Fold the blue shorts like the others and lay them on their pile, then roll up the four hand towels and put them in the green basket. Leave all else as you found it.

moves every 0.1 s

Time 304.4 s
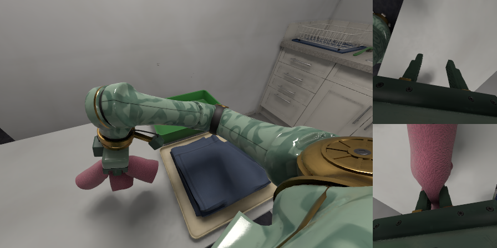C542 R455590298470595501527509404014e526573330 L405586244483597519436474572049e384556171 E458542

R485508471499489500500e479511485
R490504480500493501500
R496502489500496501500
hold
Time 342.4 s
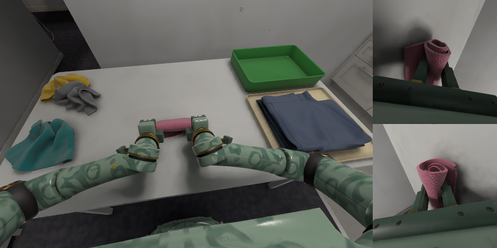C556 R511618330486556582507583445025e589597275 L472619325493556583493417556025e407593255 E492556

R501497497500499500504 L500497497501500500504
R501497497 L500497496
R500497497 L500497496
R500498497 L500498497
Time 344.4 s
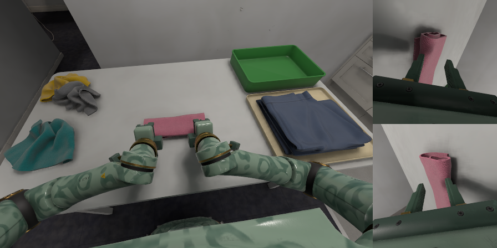C556 R512611320486562577508578438051e589600270 L473612315494562578492422562051e409596251 E492556

R501487499486501498500 L500488498486499499500
R500487500484500498508 L500488499485499498508
R500488500484500498500 L500488500484500498500
R500490500485501497508 L500490500484500498508
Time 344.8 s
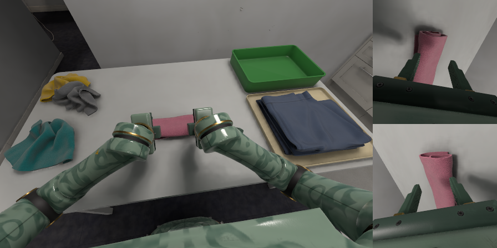C556 R512606320489578561510562422067e577604268 L473607315495579562490438578067e417599253 E492556

R500493501485501497500e457509493 L500494501484500498500e524504508
R498496501485500498506e461504498 L500497501485500498506e516498514
R497499503485499499500e501481534 L500499503485500498500e505490519
R499501505485500498506e528465555 L500501504485500498506e495482524
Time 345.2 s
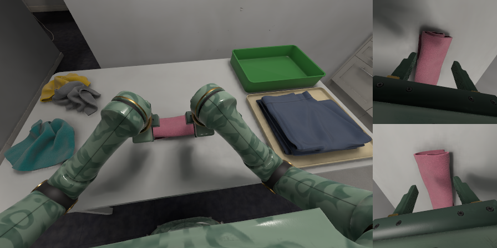C556 R512604321490590543512543411079e567603272 L473606316498591542489458590079e424598259 E492556

R504503507485501497500e526462549 L500501507485500498500e488475526
R502503508484501497506e515467537 L499501508485499498506e487472527
R500502510483500498500e508470530 L498502509484499498500e489472524
R500503512484500498503e503473525 L498502511484500497503e492474521
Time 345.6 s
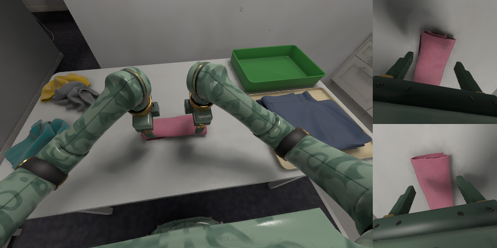C556 R512606325494598520513521403088e574589289 L472608319500598520488480597088e419587270 E492556

R500502511487500498500e500480518 L498501510487500497500e495480516
R499501508491500499500e499486512 L498500507491500498500e498486511
R499500504495500500500 L499500503e499493505
L500499501499500499500
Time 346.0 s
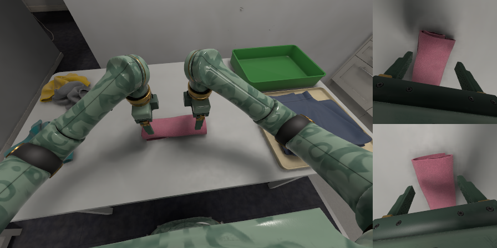C556 R511606328496600508513509401088e574582295 L472608322502600509487491599088e418580275 E492556

hold
L500500499500500500500
hold
hold
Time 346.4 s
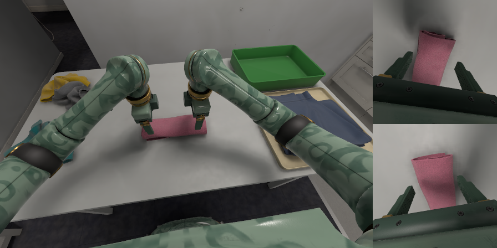C556 R511606328496600508513509401088e574582295 L472608322502600509487491599088e418580275 E492556

R502499499499503501500 L499498499499498499500
R503498499498506502497e507494503 L498498499498494498500e493493502
R505496499496510503500 L496497498497490497500
R506495498495514503500e515486506 L495496497496487495497e485487502
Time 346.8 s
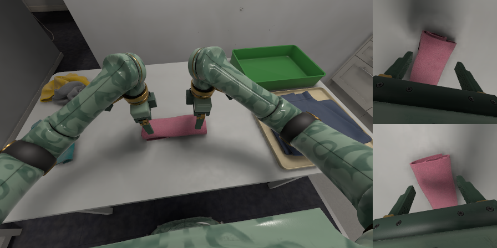C556 R513606327493600505501505400085e576580296 L470607321505600506476495597088e415578276 E492556

R506495498494515504500e515487505 L495495496496485494500e484488500
R506496498494515504500e513492502 L495495497496484494500
R507496498494516504500e511497499 L495496496495485494500
R506496498494516504497e511498498 L495496497495485494500
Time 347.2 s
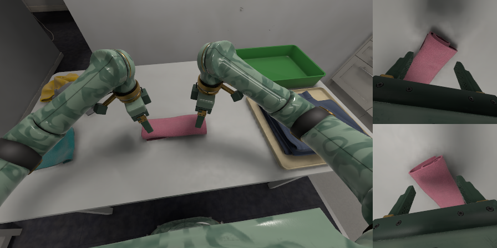C556 R516604327488599498478496403085e582576297 L468605320513599501455505589085e409575275 E492556

R505497498494515504500 L495497497495485494500
R506497498494515504500 L495497497495485494497
R506497498494515505500 L495497497495485495500
R505497498494515505500 L496497497495485495500
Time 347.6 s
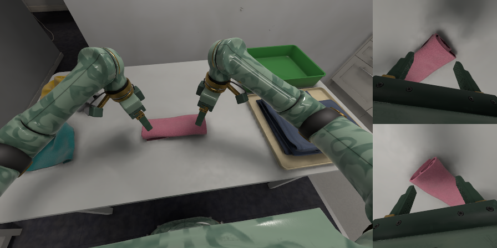C556 R518603326480598493457485411082e587576296 L466604319521598498436515576082e405574273 E492556

R505498499494515504500 L496498497495484494500
R504498499494516504497 L496498497496484494497
R504498499494516504500 L496498498496485494500
R504498498494515504500e508504494 L496497498495485495500e494504493
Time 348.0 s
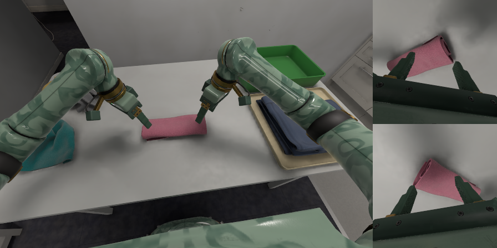C556 R520602326472595490439474425079e591576294 L464604318530595497423526558079e401574270 E492556

R504498499494515504500e508505494 L497498498495485495500e494504492
R503498499494515504500e508503494 L497499498496485494500
R503498499494515504500 L497498499496485494500
R503499499494516504497 L498498499495485494497
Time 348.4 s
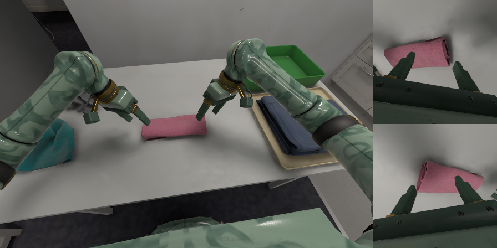C556 R521601325464592489426464443079e595577292 L463603318538592498414536537079e398575267 E492556

R502499499494516504500 L499499499495485494500
R502499500494515504497 L498499499495484495500
R501498500494515505500 L498499499495484495500
R501498499494515505500 L499499499496485494497
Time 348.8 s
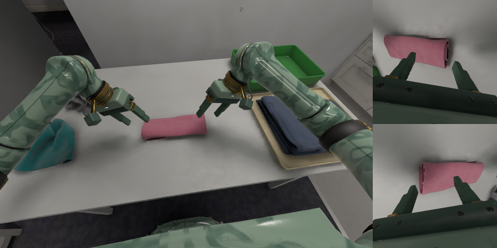C556 R522601325455589490418454465074e599578289 L463603318546589501412545513073e395576263 E492556

R501499499494515504500e506506491 L499499500496485494500
R501499500494515504500 L499499500495485494500
R500499500493515504500 L500499500494486494500e497505492
R500499500492514503497 L501499499493487494500
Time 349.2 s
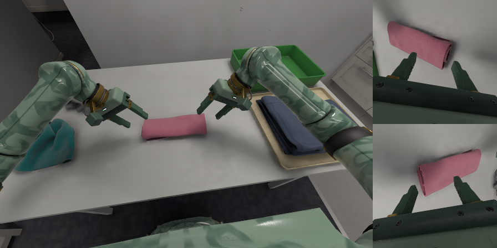C556 R522601325448585492416447489074e602580285 L462602318553585505416553490073e393578259 E492556

R500499499494509502500 L501499499495491496500
hold
hold
R500500500 L500499500
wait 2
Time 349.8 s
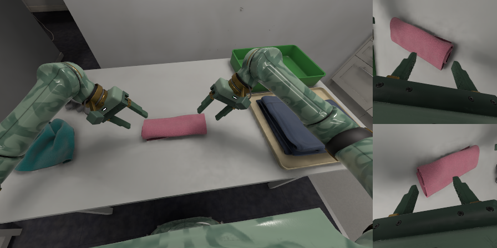C556 R522601325446584491416446496071e602580284 L462602318555584505418555483073e393578258 E492556

R499499499495505502500 L500500499495496497500
R499499498490509503500 L501500498491491494500
R500500499487511503500 L501500498489489494500
R500501499487511504500 L501500499489489494500
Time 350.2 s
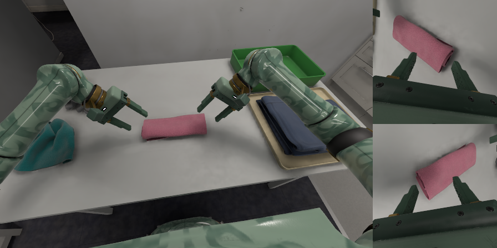C556 R522601325442581487418443512071e603579284 L463602317559580502424557469073e392578258 E492556

R500501499487511504500 L501501499489489493500
R499501498487511503500 L500502499489489493497
R499502498488511503500 L500501499489489493500
R500502499488511503500 L501501499489489493500e501505495
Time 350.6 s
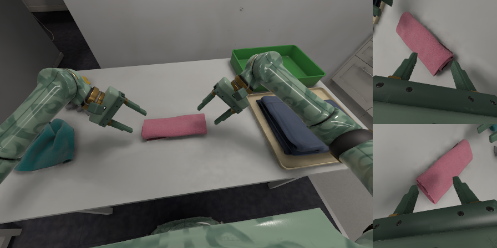C556 R521602325436574482425444535071e604580283 L463603317567574499436557448070e391579256 E492556

R500502499487511504500e501506494 L502502499489489493500
R499503499487511504500 L502503500489489493500
R498504499488511504500 L501504500489489493500
R499503500488511503500 L500504499489489493500
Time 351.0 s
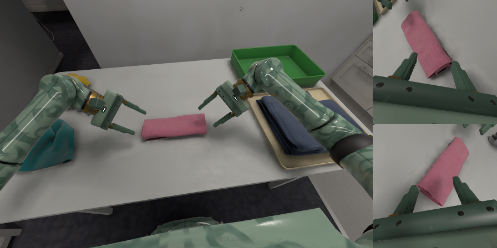C556 R521603325428567480436449557071e605582280 L464604317575567499452552429070e391581253 E492556

R499503499488511503500 L500503499489489493500
R499504499488511504497 L501504500489489493500
R499505500487511504500 L501504500489489494500
R500505500487511503500 L501505500489489494500
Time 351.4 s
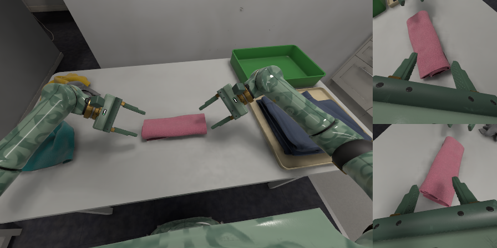C556 R521605325422559480450458576068e606584277 L464606317581559501470542415070e391582250 E492556

R500505500488511503500 L501505500489489493500
R499505500488511504500 L501505500489490493500
R499505500488511504500 L500506500489490493500
R499506500487511503500 L500506501489489493500
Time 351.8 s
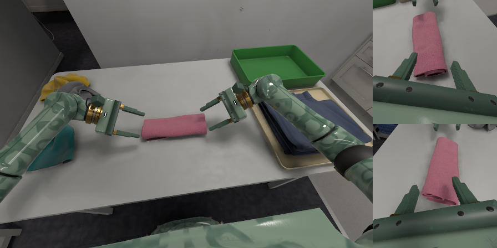C556 R520607325416551483465471589068e607586274 L464609318586551505488529405070e391585247 E492556

R499506500487511503500 L501506500489489493500
R499506500488511504500 L501506500489489493500
R498507500487510505500e498509490 L502507501488490493500
R496509499487508505500e494510492 L504509501489492492500
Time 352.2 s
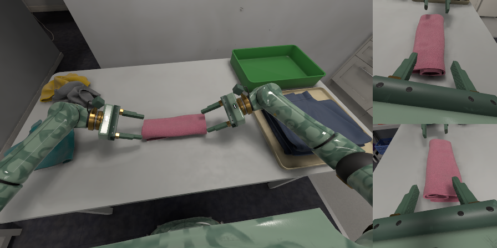C556 R520610325411543488481488597068e608588270 L464612318590543510506512401070e391587244 E492556

R494514498489505505500 L507513500491494492500
R492518498492504504500 L508517500493496493500
R493518499495502502500 L507519500496498496500
R495516499498501501500 L505517500
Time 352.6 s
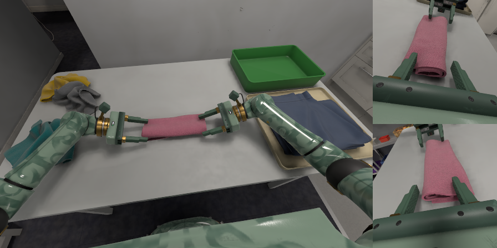C556 R517617325408536488487500599068e604592269 L467619319593536512512500401070e395591243 E492556

R498509499 L503510500
R499503499
hold
hold
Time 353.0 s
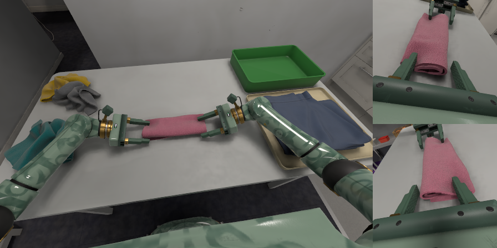C556 R516620325407536488488500599068e603594268 L468621319593535512513501401070e396592243 E492556

R500500499500500500489 L500500499500500500487
hold
hold
R500500500500499500497
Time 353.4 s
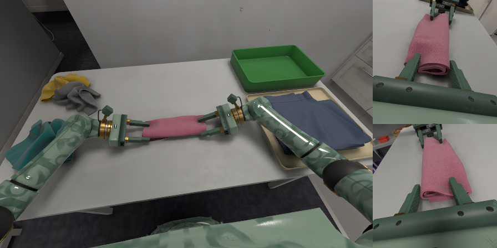C556 R516620325407535488487500599055e603594268 L468621319593535512513501401057e396592243 E492556

hold
hold
hold
R500500500500500499490 L500500500499501501490
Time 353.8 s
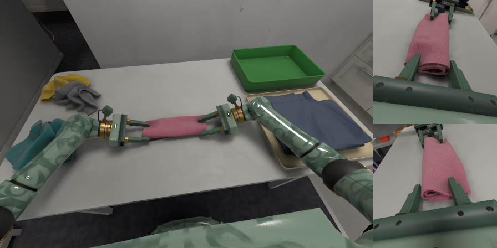C556 R516620325407535488487500599045e602594268 L468621319593535512513501401057e396592243 E492556

hold
L500500499500500500500
R500500499 L500501499500500500497
hold
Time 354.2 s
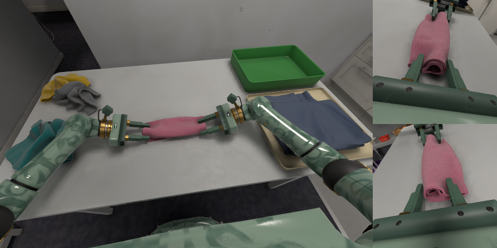C556 R516620325408536488487500599045e603593268 L468621319593535512513500401044e396592243 E492556

hold
hold
R500500500500500500490 L500500499500500501490
hold
hold
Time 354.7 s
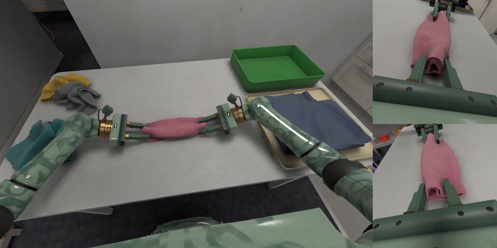C556 R516620325407536488487500599035e602593268 L468621319593536512513501401035e396592243 E492556

hold
R500500499500500500490 L500500500500500500490
hold
R500500500500500500497 L500501499500500500497
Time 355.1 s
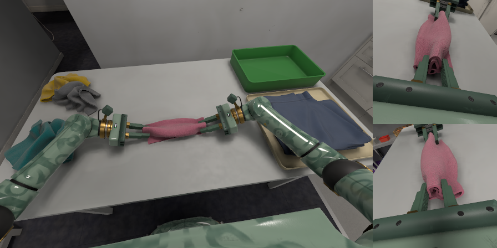C556 R516620325407536488487500599026e603593268 L468621319593535512513501401025e396592243 E492556

hold
R500500500500500500490 L500500499500500501490
hold
hold
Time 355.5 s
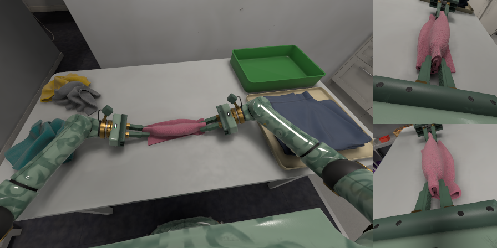C556 R516619325407535488487500599016e602593268 L468621319593535512513501401016e396592243 E492556

hold
R500501499500500499492 L499501500499501500492
R500501499500500499492 L500501500499501500492
R500500500500500500493 L500501499500500501493
